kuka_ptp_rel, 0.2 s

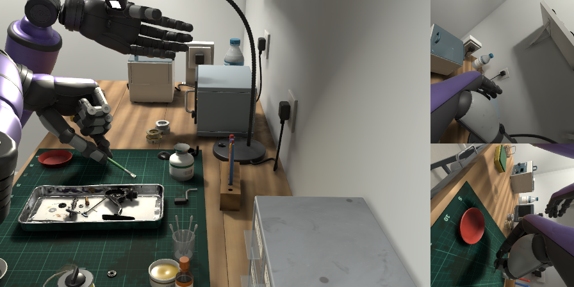R joints 79 -12 -93 103 20 -93 28, 581 288 51, 64 -26 -72, 38 93 -1, 0, tips 25 68 217, 29 94 219, 12 79 110, -18 75 98, -39 73 89. L joints 18 23 16 142 15 -82 120, 739 524 331, 91 -41 -1, -37 -85 37, 168, tips 26 18 216, 37 -182 218, 7 -183 219, -22 -184 213, -49 -181 180. Torso joints 417. Camera 817 -739 563, 4 91 -42, 100 -3 3

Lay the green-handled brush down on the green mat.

R: PTP_REL {A1 -1.60, A2 -0.34, A3 -0.15, A4 -0.30, A5 -1.51, A6 -0.30, A7 -0.50}
L: PTP_REL {A1 0.09, A2 0.05, A3 0.07, A4 0.02, A5 0.09, A6 -0.09, A7 0.01}
